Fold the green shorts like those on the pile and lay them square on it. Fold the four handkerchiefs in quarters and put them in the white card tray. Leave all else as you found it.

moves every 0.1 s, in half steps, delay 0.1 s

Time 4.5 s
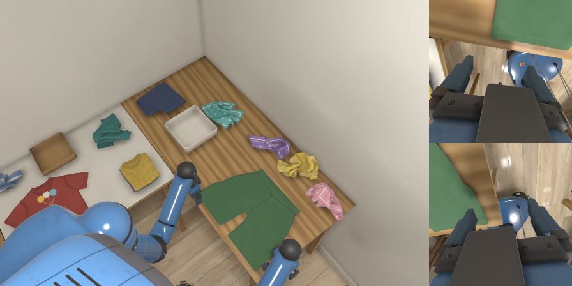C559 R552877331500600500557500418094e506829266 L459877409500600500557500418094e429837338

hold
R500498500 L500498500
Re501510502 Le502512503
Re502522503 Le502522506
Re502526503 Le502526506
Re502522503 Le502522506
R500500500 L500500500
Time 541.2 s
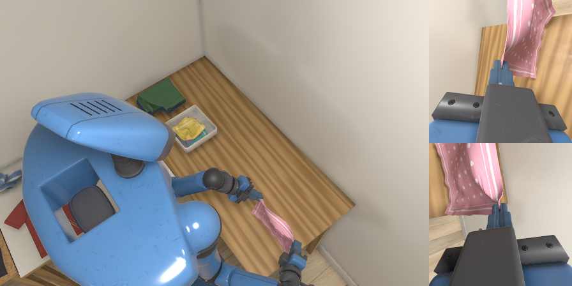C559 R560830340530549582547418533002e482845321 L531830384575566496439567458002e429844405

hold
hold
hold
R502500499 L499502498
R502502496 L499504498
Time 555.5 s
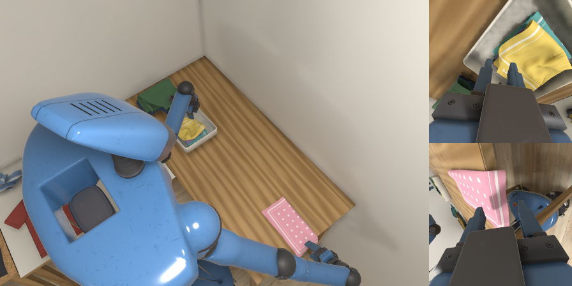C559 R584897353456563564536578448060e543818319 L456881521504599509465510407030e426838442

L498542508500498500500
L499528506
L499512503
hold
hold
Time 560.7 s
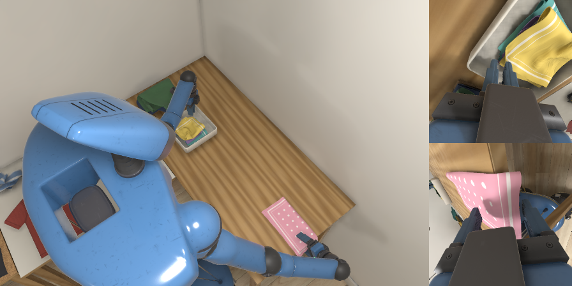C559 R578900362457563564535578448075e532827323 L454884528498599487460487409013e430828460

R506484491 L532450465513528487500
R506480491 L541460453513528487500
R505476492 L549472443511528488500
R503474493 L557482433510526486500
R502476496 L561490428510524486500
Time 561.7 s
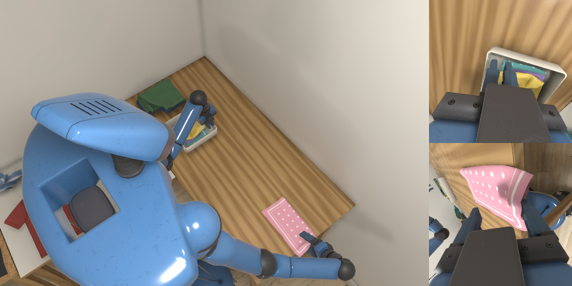C559 R579889360457563565535578448075e528830322 L481871495517598505424516437013e428841431

L533504451501506497500
L519502474
hold
R500498500
hold
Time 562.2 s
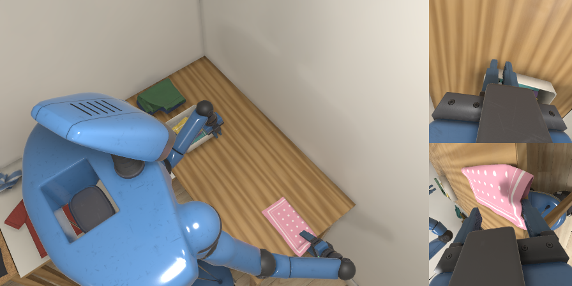C559 R579888360457563565535578448075e527830322 L488872485520598506422519441013e427843425

hold
R499502498500500500460
R502502499500500500460
R503504498500500500460
R502508496
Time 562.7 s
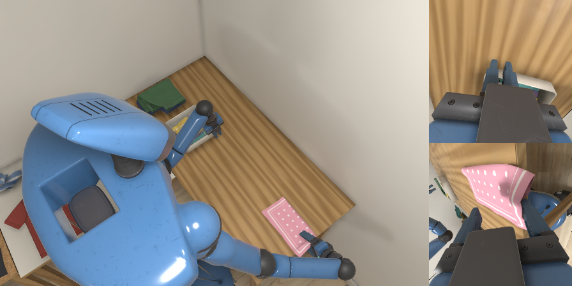C559 R579889360457563565535578448075e528830322 L488872485520598506422519441013e427843425

R503512493500500500463
R505512492
R503512493
R502510496
R502504496
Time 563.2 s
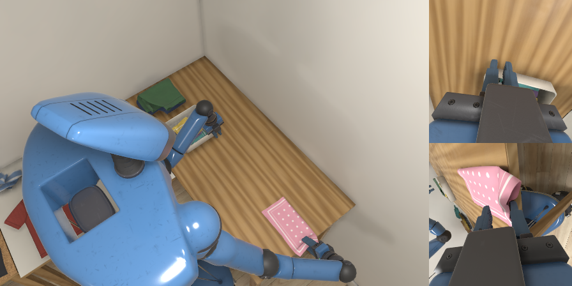C559 R580892358457563565535578448035e530829322 L488872485520598506422519441013e427843425

hold
R500500500
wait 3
R500498500500500500472
hold
R500500500
hold
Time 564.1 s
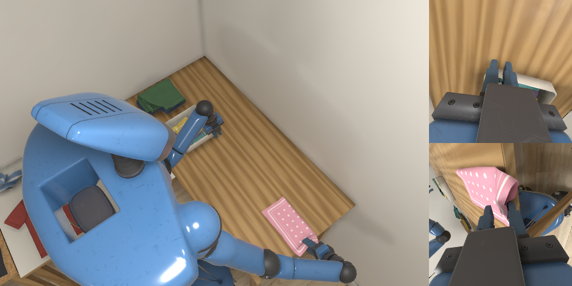C559 R580892358457563565535578448028e531828322 L488872485520598506422519441013e427843425

hold
hold
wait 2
R501502497
R501506494
R505510492
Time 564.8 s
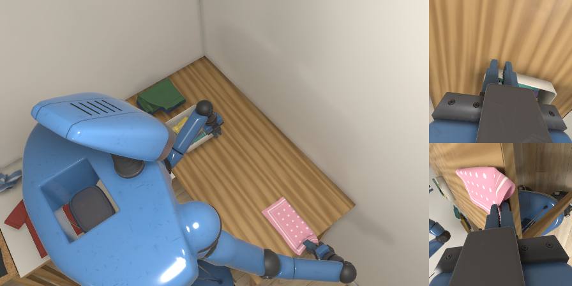C559 R581893357457563565535578448007e531828322 L488872485520598506422519441013e427843425

R506510494
R504508495
hold
hold
hold
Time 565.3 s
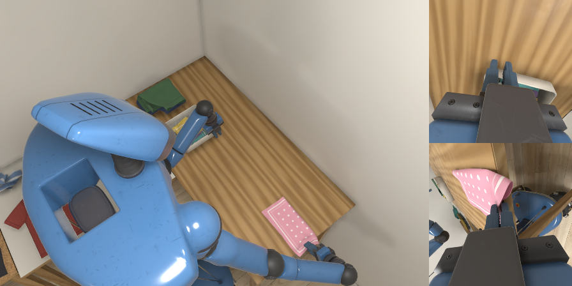C559 R582895356457563565535578448007e534826321 L488872485520598506422519441013e427843425

hold
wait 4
R498492504496500498500
R494482509491500494500
R490474514487500491500
R487468517486500490500
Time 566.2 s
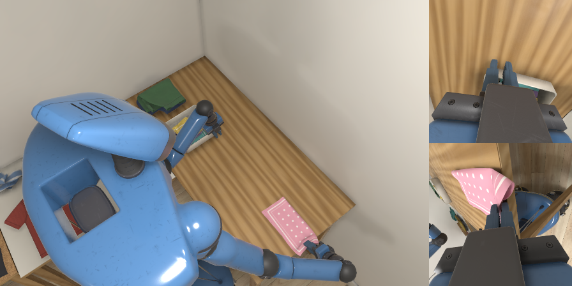C559 R581892357459567561537574444007e530829322 L488872485520598506422519441013e427843425

R487464517484500489500
R487464517484500489500
R486468519484500486500
R484474520483500485500
R485478521481502481500
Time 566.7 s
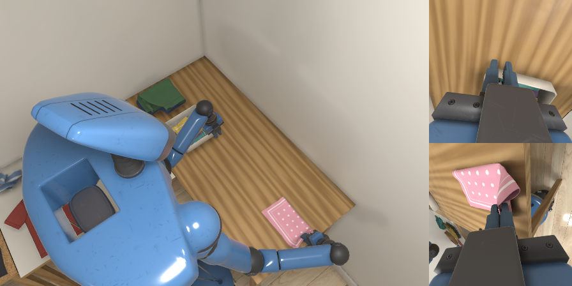C559 R577883362468581549546559433004e517836326 L488872485520598506422519441013e427843425

R485480521482502479500
R485480521482500479500
R485480521481500481500
R483484522481502481500
R484486524480502480500
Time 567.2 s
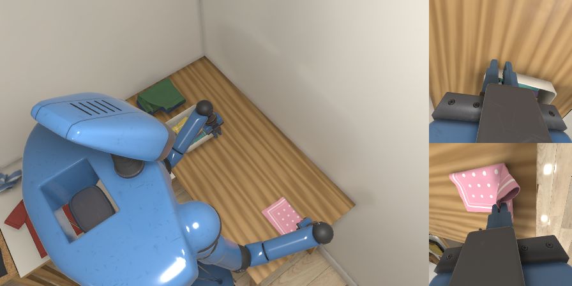C559 R573878368486593533554535424003e506840330 L488872485520598506422519441013e427843425

R484490524478502481500
R483492525478504481500
R483492525479504482500
R482494523478502483500
R482496523478502483500
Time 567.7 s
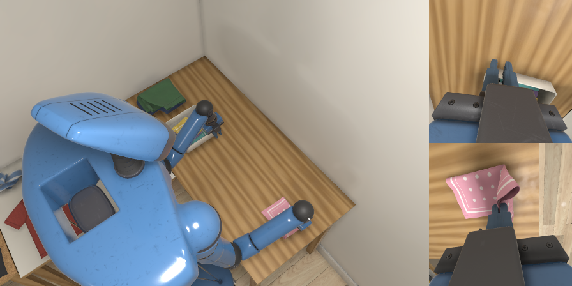C559 R568875375505599513556508417003e498842333 L488872485520598506422519441013e427843425

R483498525478504483500
R483502525476504484500
R482506528474502486500
R480510529474502488500
R481510529474504488500
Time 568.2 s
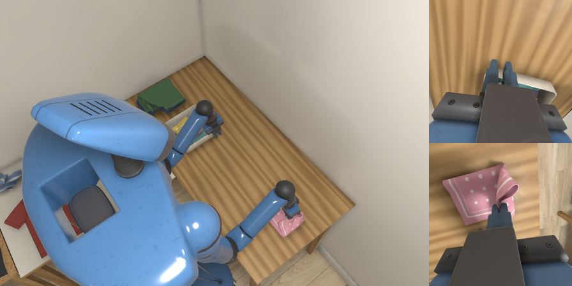C559 R563876383520597489553480417003e495842337 L488872485520598506422519441013e427843425

R481514526475504490500
R481520526477502491500
R481522526477502491500
R483522525477502491500
R485516521481500493500
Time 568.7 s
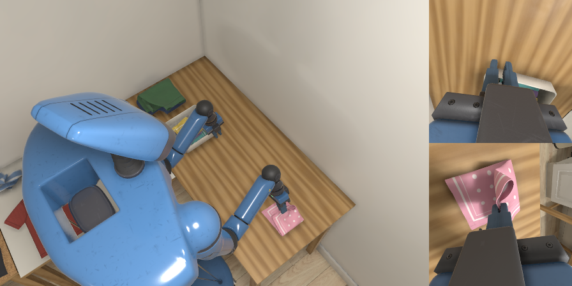C559 R558881390528590466547456424003e495841345 L488872485520598506422519441013e427843425

R488510515488500496500
R495504508493500497500
R498502501
hold
hold
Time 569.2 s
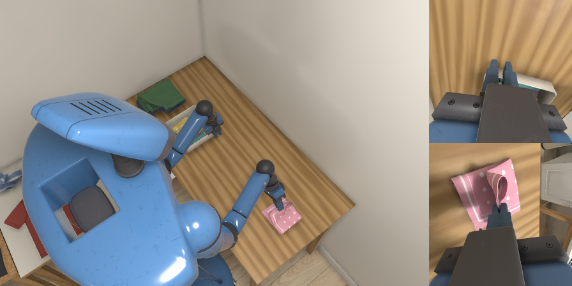C559 R556883393531585459546448428003e495839350 L488872485520598506422519441013e427843425

hold
hold
R502500499
R503502501
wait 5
R497504502497500499500
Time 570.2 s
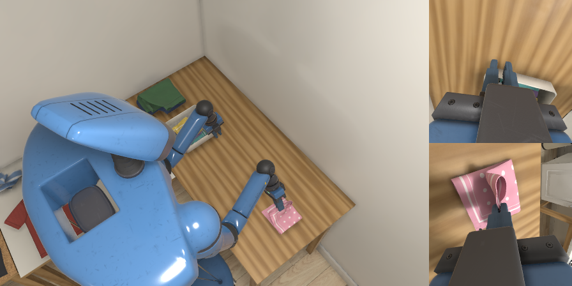C559 R556883393531586459546448428003e495839350 L488872485520598506422519441013e427843425

R494508509493502497500
R489514516488502496500
R488520522485500495500
R488522522484500494500
R487520520486500492500
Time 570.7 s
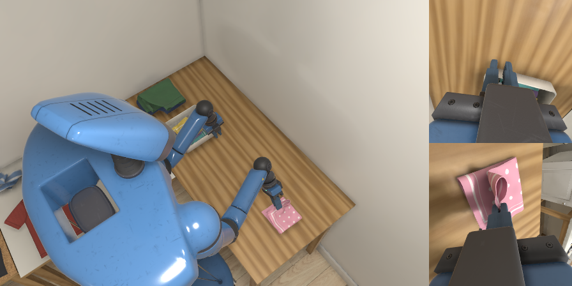C559 R554887396533581451544441432003e496837355 L488872485520598506422519441013e427843425

R489516516490500495500
R491512513493500497500
R496504505496500498500
hold
R500500500
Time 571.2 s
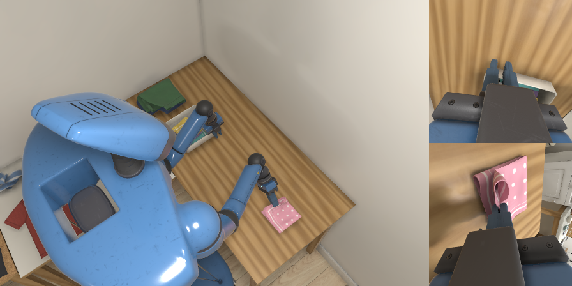C559 R552891400537574444540433438003e496834362 L488872485520598506422519441013e427843425

hold
hold
R500498500500500500531
hold
hold
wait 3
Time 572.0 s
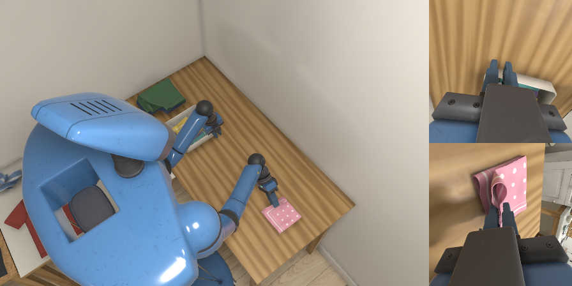C559 R552891400537574444540433438018e496834362 L488872485520598506422519441013e427843425

hold
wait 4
R498500504
R494500509
R484496524
R476490537
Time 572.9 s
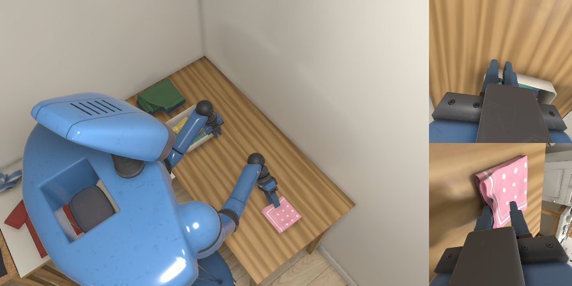C559 R551891401537574444540433438034e496834362 L488872485520598506422519441013e427843425

R477478534
R485470521501500502500
R496474505508498502500
R505478490517496504500
R512474478523494507500
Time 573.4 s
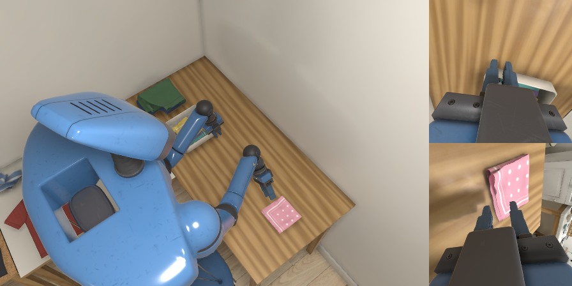C559 R547885408537576446541435436034e495832366 L488872485520598505422519441013e427843425

R516466476530494507500
R517464475533492507500
R519464474533492507500
R525468461528494506500
R531474445521496503500
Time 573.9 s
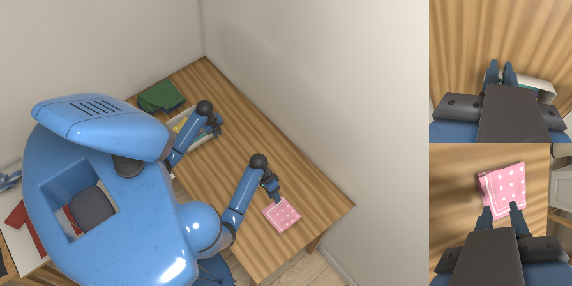C559 R551876402534590473550458424034e493840349 L488872485520598506422519441013e427843425

R536480434518498503500
R539484428517498501500
R540484425517498501500
R538484426515498502500
R539484428514498500500
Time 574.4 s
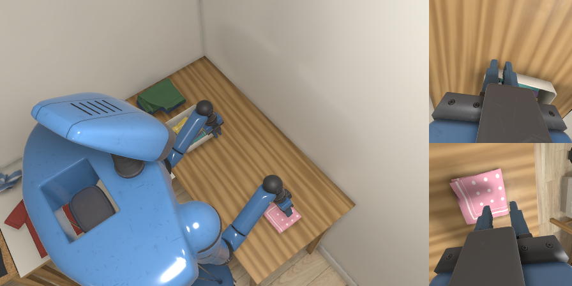C559 R561870383532594492553475419034e490843335 L488872485520598506422519441013e427843425

R539484428514498500500
R538484426515498502500
R539482428516498499500
R539482428516498499500
R540482425515498502500
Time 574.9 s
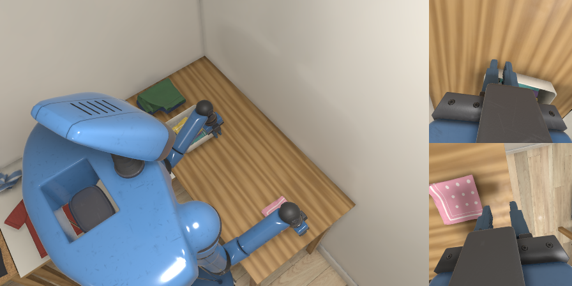C559 R573865361531595509556490417034e489844327 L488872485520598506422519441013e427843425

R540482425515498502500
R539484430514498500500
R531486445512498500500
R521490458508498502500
R510494479504500500500
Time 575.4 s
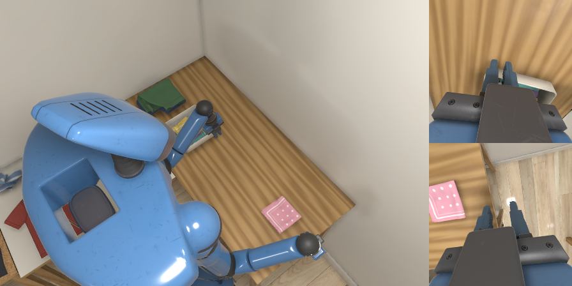C559 R583861344529593522557502418034e495843324 L488872485520598506422519441013e427843425

R501498494
hold
hold
hold
hold
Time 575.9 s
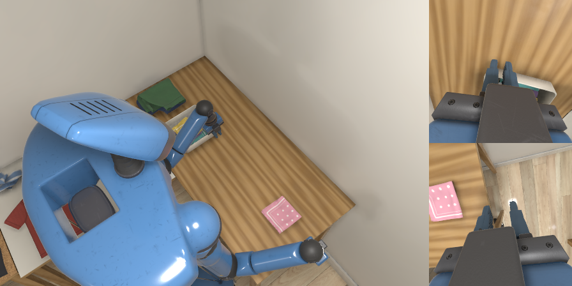C559 R584861341529592524557503418034e496843324 L488872485520598506422519441013e427843425

L514496484500500500531
L532494468498500501500
L550492452496500505500
L562488441496502505500
L568486435495502503500
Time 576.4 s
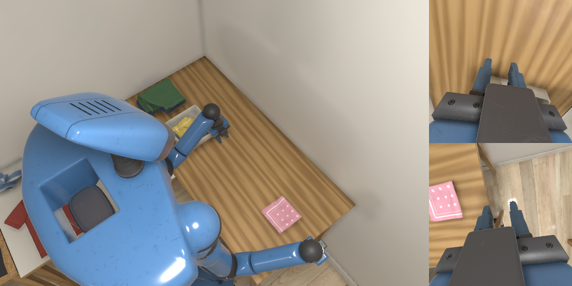C559 R584861341529592524557503418034e496843324 L496870477518598504421517441040e430842425

L570486434493502504500
L568488435493502504500
R500498500 L568488435493502504500
L568486435493502504500
L568486435494500506500
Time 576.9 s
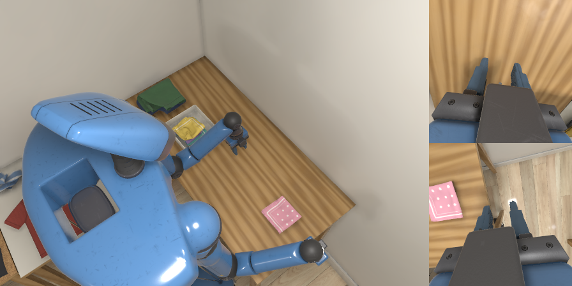C559 R584861341529592524557503418034e496843324 L516867458513599498420510441044e441839425

L568486435494500506500
L568488435495502503500
R500500500 L566492432495502503500
L562496430493502504500
L561498428493502504500
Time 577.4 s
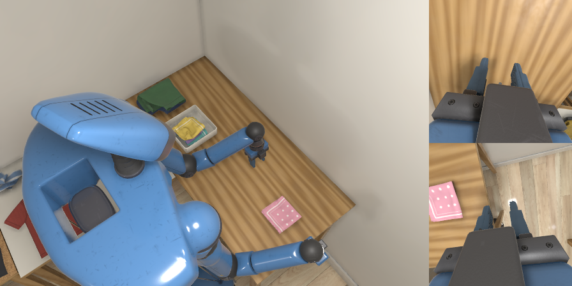C559 R584861341529592524557503418034e496843324 L535864440508599493419502442044e456833423

L560500426495502503500
L559502425495502503500
L560502426495500503500
L560502426495500503500
L560502426495502503500
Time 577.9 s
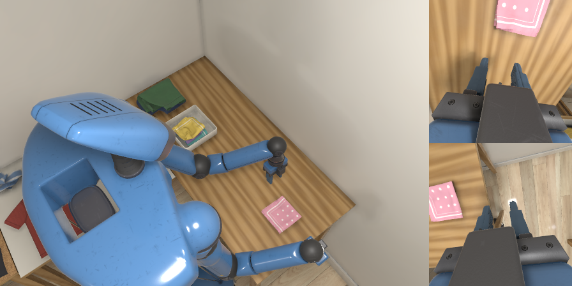C559 R584861341529592524557503418034e496843324 L552865419503599488418496443044e471825417

L560502426495502503500
L556500429495502503500
L546500442495500503500
L532500461496500500500
L516500480
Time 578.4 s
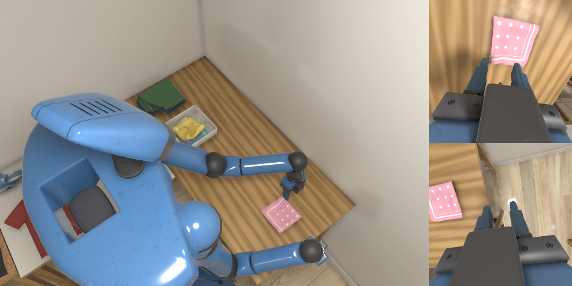C559 R584861341529592524557503418034e496843324 L566865401499599484418490444044e486809410

L504498495
hold
hold
L485502514502500499484
L470502531502498496500
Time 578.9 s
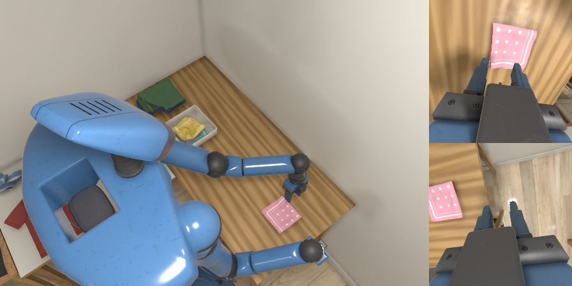C559 R584861341529592524557503418034e496843324 L567865399500599483417490444044e488807409

L450502548501498494500
L436500560502498492500
L430502566502498492500
L430502566503498493500
L432502565505498492500
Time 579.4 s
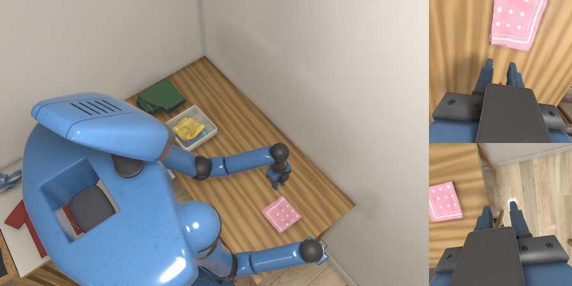C559 R584861341529592524557503418034e496843324 L552866415507599485418497442028e472824415

L434504563505498492500
L432504565503498493500
L432502565502498492500
L430502566502498492500
L430502566503498493500
